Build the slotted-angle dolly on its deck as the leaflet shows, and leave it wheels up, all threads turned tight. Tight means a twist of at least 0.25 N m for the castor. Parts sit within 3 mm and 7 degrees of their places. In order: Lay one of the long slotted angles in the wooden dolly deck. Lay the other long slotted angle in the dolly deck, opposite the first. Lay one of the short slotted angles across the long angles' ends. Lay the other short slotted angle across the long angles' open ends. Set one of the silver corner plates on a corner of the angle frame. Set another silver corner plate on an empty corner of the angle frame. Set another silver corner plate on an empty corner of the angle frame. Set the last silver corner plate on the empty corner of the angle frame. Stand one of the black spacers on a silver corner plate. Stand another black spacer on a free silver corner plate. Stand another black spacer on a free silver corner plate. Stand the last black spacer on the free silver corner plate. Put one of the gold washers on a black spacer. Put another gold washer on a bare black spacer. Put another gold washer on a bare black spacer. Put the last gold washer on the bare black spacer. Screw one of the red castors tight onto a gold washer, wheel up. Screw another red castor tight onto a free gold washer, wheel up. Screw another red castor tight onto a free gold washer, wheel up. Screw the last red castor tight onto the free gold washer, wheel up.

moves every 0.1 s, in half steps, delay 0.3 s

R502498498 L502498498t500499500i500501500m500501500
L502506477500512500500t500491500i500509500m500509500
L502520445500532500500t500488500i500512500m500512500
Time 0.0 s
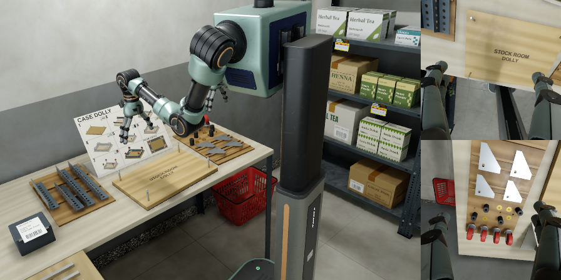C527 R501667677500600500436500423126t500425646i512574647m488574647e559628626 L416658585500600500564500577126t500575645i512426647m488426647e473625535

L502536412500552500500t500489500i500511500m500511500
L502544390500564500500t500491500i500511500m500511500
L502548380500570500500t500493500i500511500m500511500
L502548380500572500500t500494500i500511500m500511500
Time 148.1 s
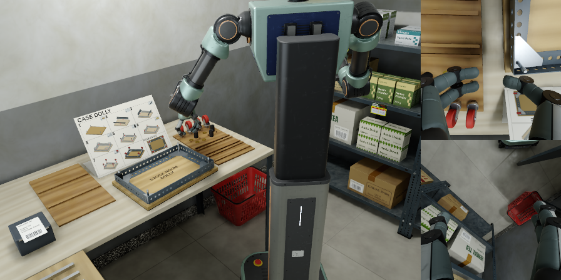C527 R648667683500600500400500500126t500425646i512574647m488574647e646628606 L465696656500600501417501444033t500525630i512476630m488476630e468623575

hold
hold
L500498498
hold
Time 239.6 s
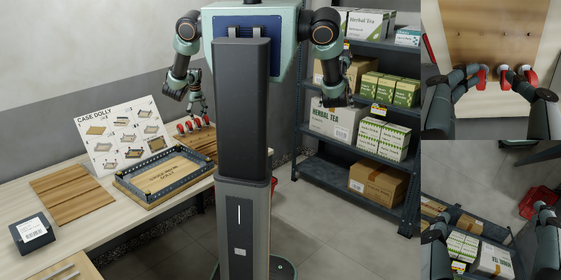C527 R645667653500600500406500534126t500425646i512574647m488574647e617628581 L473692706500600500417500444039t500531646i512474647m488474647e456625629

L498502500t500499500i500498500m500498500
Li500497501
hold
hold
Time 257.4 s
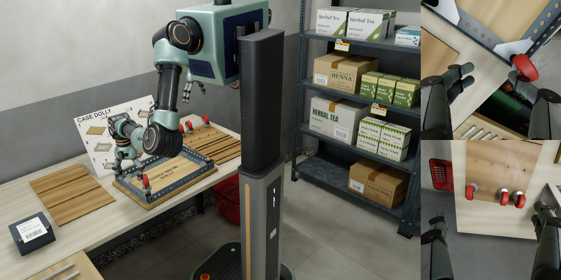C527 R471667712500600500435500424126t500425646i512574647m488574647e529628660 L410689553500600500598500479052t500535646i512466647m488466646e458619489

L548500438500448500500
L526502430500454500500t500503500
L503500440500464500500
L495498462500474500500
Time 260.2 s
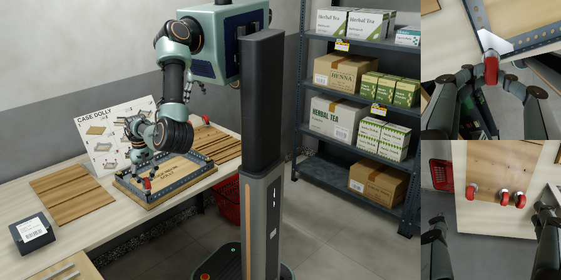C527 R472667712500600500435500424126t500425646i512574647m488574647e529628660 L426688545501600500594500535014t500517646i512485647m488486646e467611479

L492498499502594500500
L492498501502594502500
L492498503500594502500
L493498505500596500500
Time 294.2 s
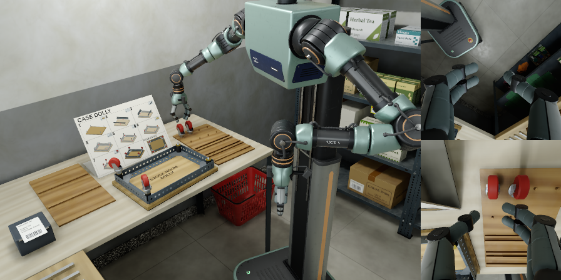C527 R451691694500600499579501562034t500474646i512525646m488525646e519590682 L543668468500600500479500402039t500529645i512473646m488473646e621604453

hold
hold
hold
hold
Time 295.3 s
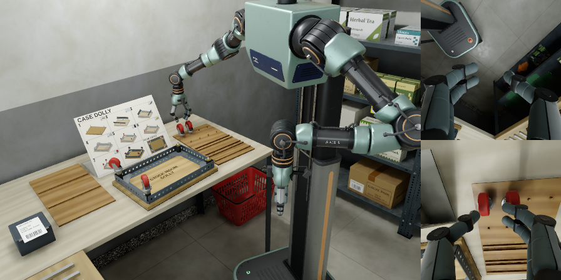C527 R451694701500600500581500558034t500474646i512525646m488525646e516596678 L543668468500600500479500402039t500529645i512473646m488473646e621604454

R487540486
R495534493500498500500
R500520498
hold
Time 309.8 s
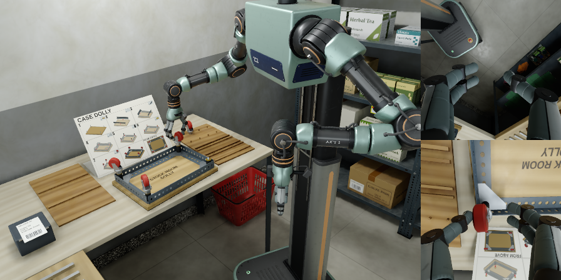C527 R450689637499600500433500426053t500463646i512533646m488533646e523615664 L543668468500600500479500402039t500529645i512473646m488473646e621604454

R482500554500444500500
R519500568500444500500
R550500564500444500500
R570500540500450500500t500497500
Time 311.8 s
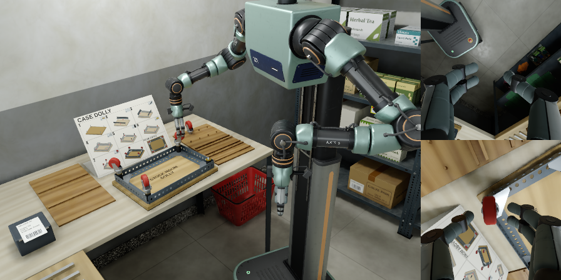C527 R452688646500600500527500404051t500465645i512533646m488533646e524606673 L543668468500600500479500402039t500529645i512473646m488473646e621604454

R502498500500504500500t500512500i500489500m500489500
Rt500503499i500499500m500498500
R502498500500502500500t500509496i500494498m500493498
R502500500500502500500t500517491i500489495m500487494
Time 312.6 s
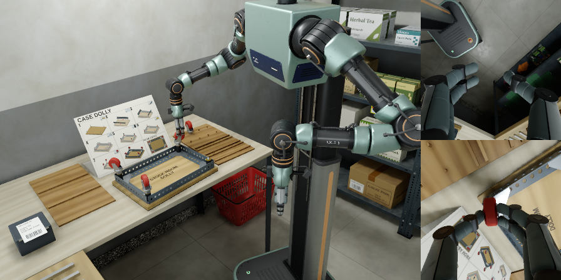C527 R452689647500600500523500403015t500484645i512515646m488516646e524606673 L543668468500600500479500402039t500529645i512473646m488473646e621604454

R502496498500520500500
R501496496500540500500
R501496494500566500500
R501496492500586500500
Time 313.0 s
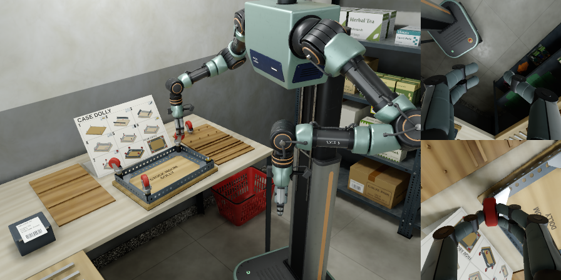C527 R452689647500600500521500402014t500484644i512515645m488516646e524606673 L543668468500600500479500402039t500529645i512473646m488473646e621604454

R498496490500596500500
R496496491500596500500
R495496493500596500500
R493496495500596500500
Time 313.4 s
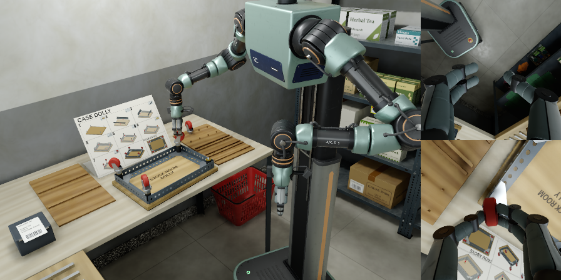C527 R452689645500600499477500403014t500484644i512515645m488516646e524607672 L543668468500600500479500402039t500529645i512473646m488473646e621604454

R493496497502594500500
R491496498502596500500
R492496499500598500500
R492496503500594500500
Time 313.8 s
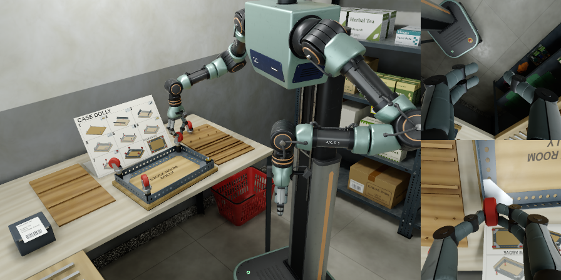C527 R451689643500600499420500440014t500484644i512515645m488516646e523609670 L543668468500600500479500402039t500529645i512473646m488473646e621604454

R495496505500584500500
R495496505500574500500
R497496507500568500500
R497496507500566500500
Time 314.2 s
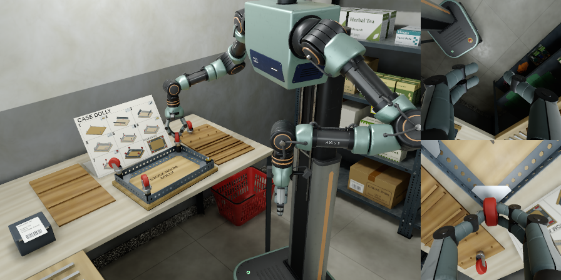C527 R449689642500600500400500505014t500484644i512515645m488516646e522611668 L543669468500600500479500402039t500529645i512473646m488473646e621604454

R498496509502568500500
R499496508502568500500
R500496510500568500500
R500496510500568500500
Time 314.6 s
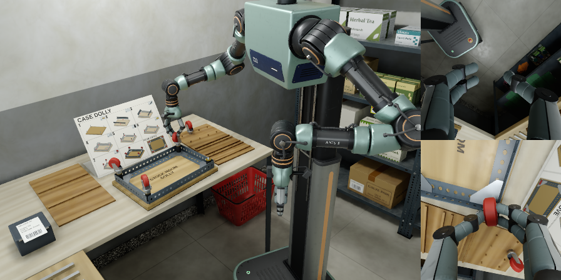C527 R448689643500600499415500553014t500484644i512515645m488516646e521612667 L543669468500600500479500402039t500529645i512473646m488473646e621604454

R502498510500570500500m500481492
R502498512500568500500
R504496511500568500500
R504496511500566498500
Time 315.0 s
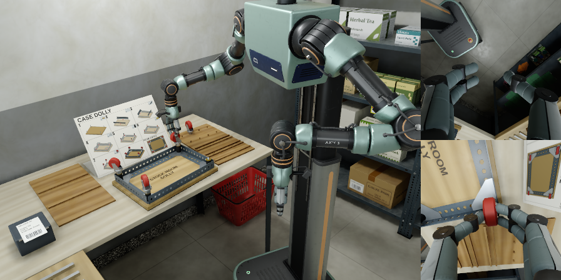C527 R446689644500600500450500587014t500484645i512514645m488516646e521612667 L543669468500600500479500402039t500529645i512473646m488473646e621604453

R506498509500552498500i500488495
R505498507500534500500
R507498507500526500500
R507498507502526500500
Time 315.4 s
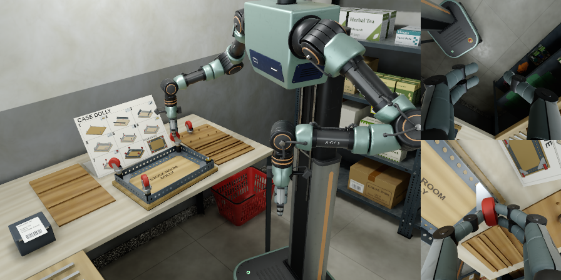C527 R446689645500600499500501600014t500483645i512513645m488516646e520611668 L543669468500600500479500402039t500529645i512473646m488473646e621604453

R505498507502526500500
R502498500500494500500i500490496
hold
hold
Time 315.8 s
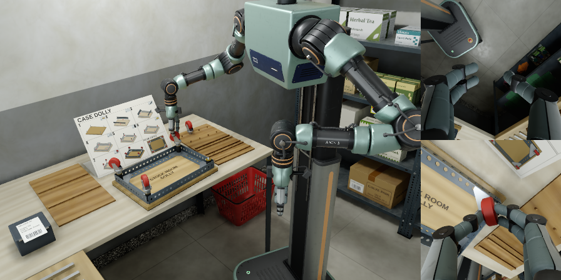C527 R446689646499600500516500599015t500483645i512512645m488517646e520610668 L543669468500600500479500402039t500529645i512473646m488473646e621604453

hold
hold
Rt500516494i500492497m500486495
Rt500505499i500498500m500496499
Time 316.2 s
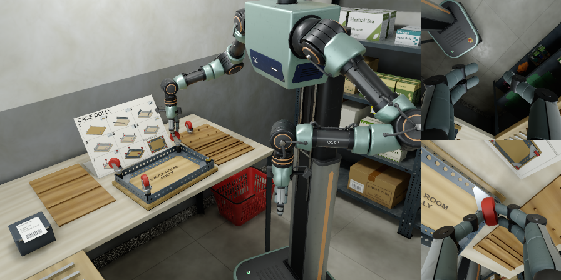C527 R446689646499600500513500599015t500483645i512513645m488517646e520611668 L543668468500600500479500402039t500529645i512473646m488473646e621604454

Rt500499500i500501500m500501500
Rt500498500i500502500m500502500
Rt500497500i500503500m500503500
Rt500496500i500506500m500504500
Rt500491500i500510501m500508500
Rt500493500i500510501
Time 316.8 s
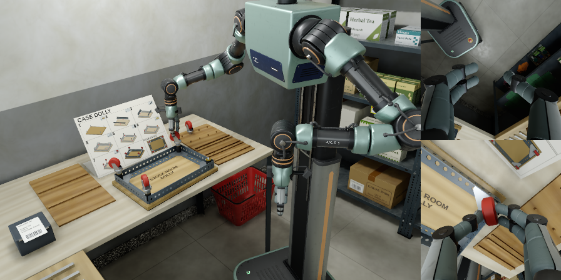C527 R446689646500600500513500599019t500481645i512515645m488519647e520611668 L543668468500600500479500402039t500529645i512473646m488473646e621604454

hold
hold
R502490500i500502500
R502462502
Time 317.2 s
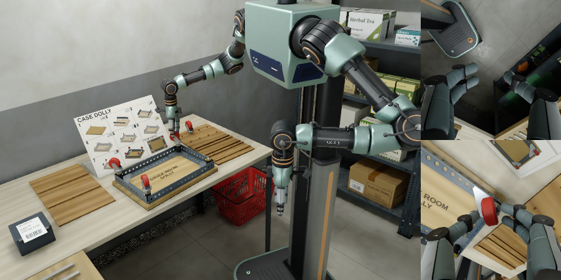C527 R446689646500600500514500599035t500473646i512524646m488526647e520611668 L543668468500600500479500402039t500529645i512473646m488473646e621604454

R504440511500504500500
R512446543500516500500
R520468576498528500500
R525498601498538500500
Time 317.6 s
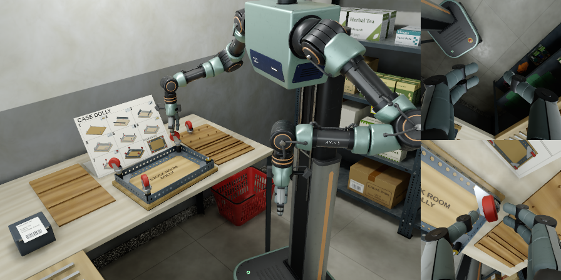C527 R446684646499600500514500599037t500472646i512527646m488527647e520608670 L543669468500600500479500402039t500529645i512473646m488473646e621604454

R528520617500544498500
R529530623500546498500
R528530621500546500500
R528530621500546500500
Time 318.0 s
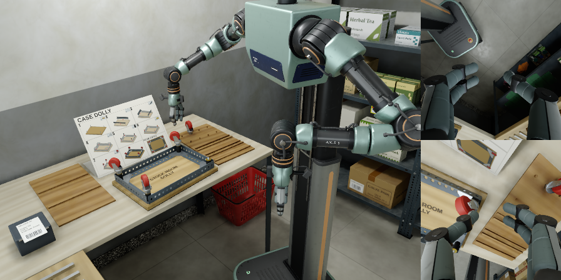C527 R450680663499600499535501594037t500472646i512527646m488527647e518586683 L543668468500600500479500402039t500529645i512473646m488473646e621604454

R530530620500546500500
R529528613502544500500
R527528601502538500500
R519528568500526500500
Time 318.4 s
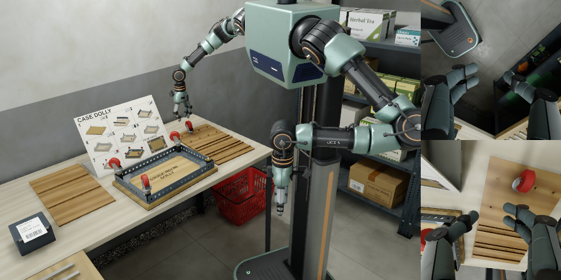C527 R455687689500600499564501576037t500472646i512527646m488527647e517577686 L543668468500600500479500402039t500529645i512473646m488473646e621604454

R510526535502514500500
R504514511
hold
R502498498500500500500
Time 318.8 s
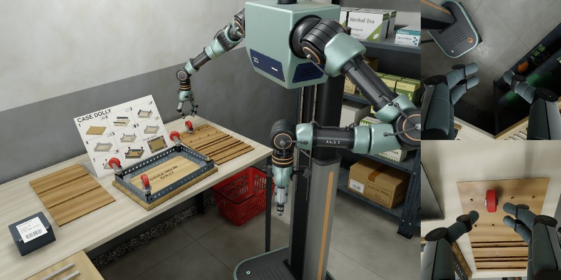C527 R460694708500600499581501558037t500472646i512527646m488527647e520589683 L543668468500600500479500402039t500529645i512473646m488473646e621604453

hold
hold
Rt500501500m500499500
Rt500504499i500497499m500497499
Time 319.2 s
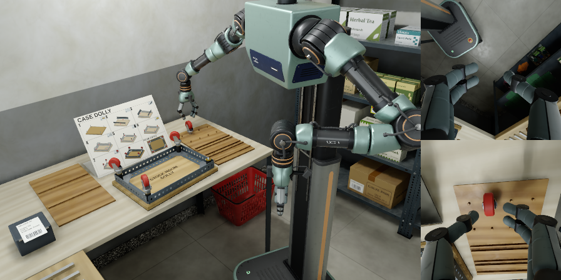C527 R460694708500600499582500558037t500472646i512527646m488527647e520590682 L543668468500600500479500402039t500529645i512473646m488473646e621604454

R500502500t500501500i500500501m500499500
R500520498502498500500t500504499i500497499m500497499
R501536494t500500501i500501500m500501500
R499540494t500499500i500499500m500499500
R499530496m500500501
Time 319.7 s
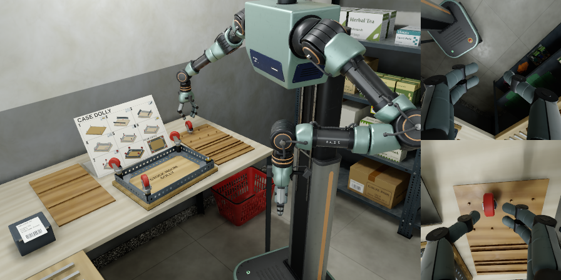C527 R460696708500600500581500558034t500474645i512526647m488526646e520593681 L543668468500600500479500402039t500529645i512473646m488473646e621604454

R502516498t500499500
R502504500
hold
hold
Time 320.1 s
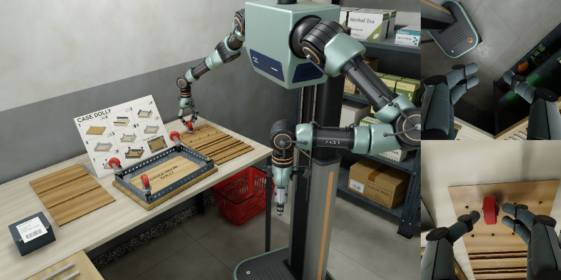C527 R460703707500600500581500558034t500474645i512525646m488525646e518599676 L543668468500600500479500402039t500529645i512473646m488473646e621604454

Rt500505500i500495500m500494500
Rt500512500i500488500m500487500
Rt500512500i500488500m500487500
Rt500503500i500498500m500498499
Rt500505497i500497498m500496497
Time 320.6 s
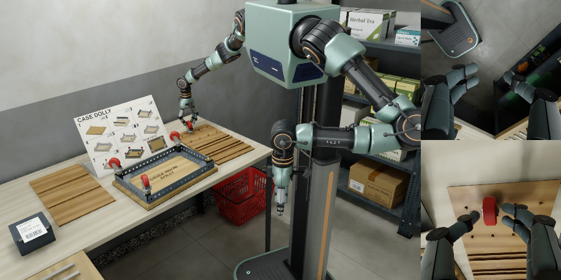C527 R460703707500600500581500558033t500474645i512524647m488524647e518600676 L543668468500600500479500402039t500529645i512473646m488473646e621604454

Rt500514493i500491496m500489495
Rt500522489i500483493m500483493
hold
Ri500484493m500483493
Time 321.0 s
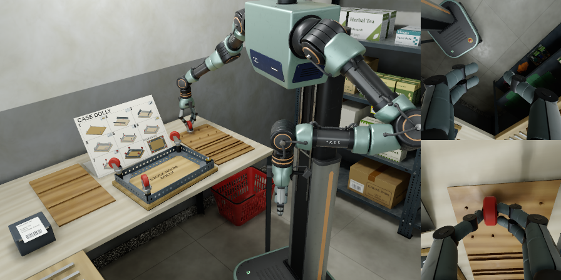C527 R460703707500600500581500558018t500482646i512517647m488517647e518600676 L543668468500600500479500402039t500529645i512473646m488473646e621604454

R502490498
R502486498
R500480500
R501476496500496500500
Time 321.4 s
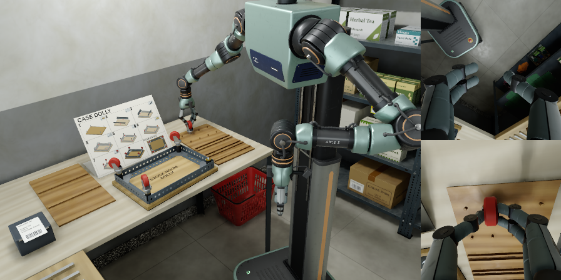C527 R460703707500600500581500558014t500484644i512516646m488515646e518600676 L543668468500600500479500402039t500529645i512473646m488473646e621604454

R503470481500480502500
R509472462500460500500
R513486439500436500500
R516498420500418500500
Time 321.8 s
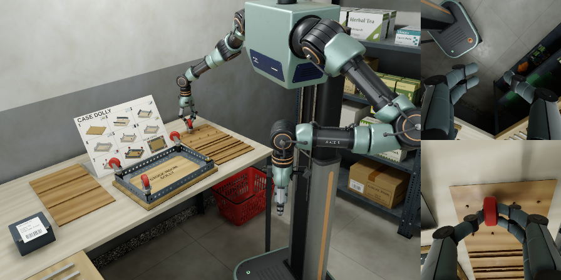C527 R460700707500600500581500559014t500484644i512515646m488515646e519597678 L543668468500600500479500402039t500529645i512473646m488473646e621604454

R517504414500410500500
R516504412498408500500
R518498411498410498500
R520492409500410498500
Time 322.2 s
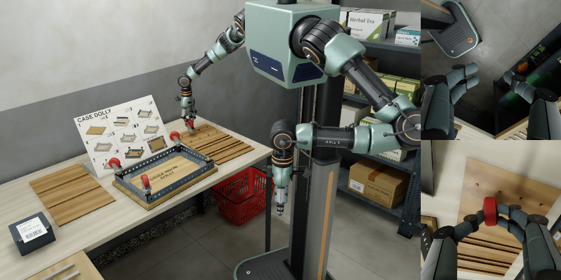C527 R462697695500600501548499588014t500484644i512515646m488515646e523589683 L543668468500600500479500402039t500529645i512473646m488473646e621604454

R519482405500408500500
R521474403500408500500
R520470401500408500500
R522468398498408500500
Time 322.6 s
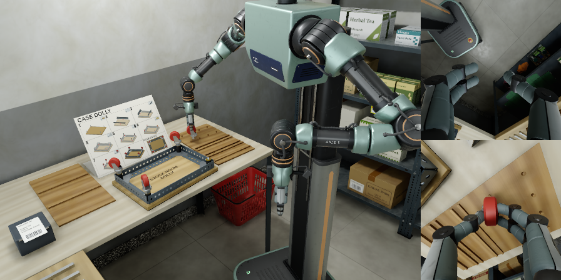C527 R465697676500600501482500598014t500484644i512515646m488515646e526588684 L543668468500600500479500402039t500529645i512473646m488473646e621604454

R522470400498408498500
R523472402500408498500
R521474403500406500500
R524476408500406500500
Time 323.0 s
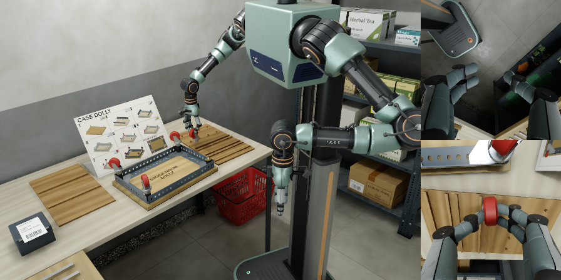C527 R470692656499600500424499566014t500484644i512515646m488515646e527587685 L543668468500600500479500402039t500529645i512473646m488473646e621604454

R525480414500406500500
R524482418500408500500
R524484420500406500500
R524484422500408500500
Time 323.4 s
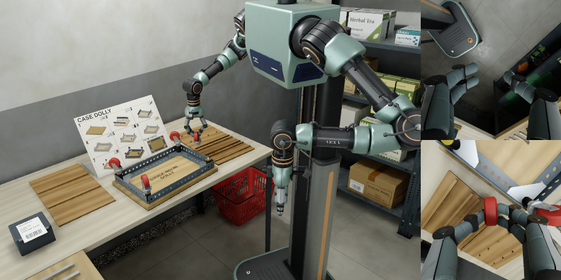C527 R475686634500600500400500496014t500484644i512515646m488515646e537603676 L543668468500600500479500402039t500529645i512473646m488473646e621604454

R523486429500412500500
R521488437500422500500
R516496454500444498500
R509502472500466500500
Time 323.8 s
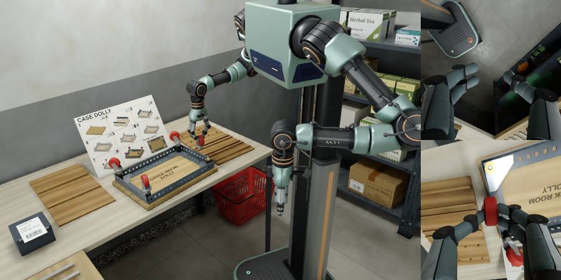C527 R479684619499600500419500441014t500484644i512515646m488515646e544616664 L543668468500600500479500402039t500529645i512473646m488473646e621604454

R504504489500484500500
R502502498
hold
R500498502500500500500
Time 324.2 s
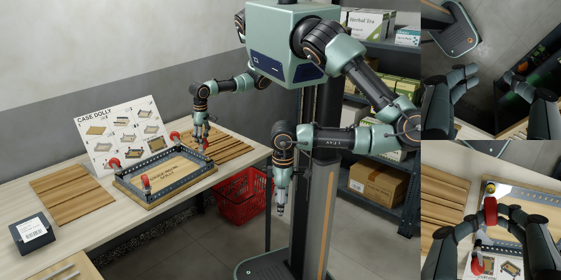C527 R482683609500600500450500413014t500484644i512515646m488515646e551626649 L543669467500600500479500402039t500529645i512473646m488473646e621604454

R504498499
R519500490
R534504484
R538504483
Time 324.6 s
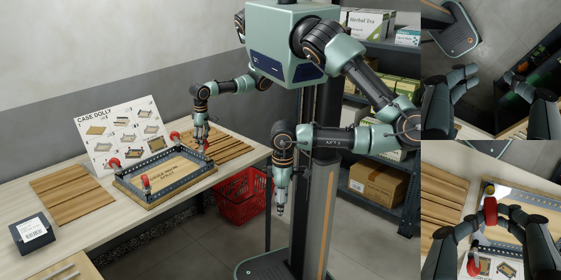C527 R482683608500600500453500412014t500484644i512515646m488515646e552626647 L543668468500600500479500402039t500529645i512473646m488473646e621604454

R528502487498500502500
R517504493
R506506499
R500504500
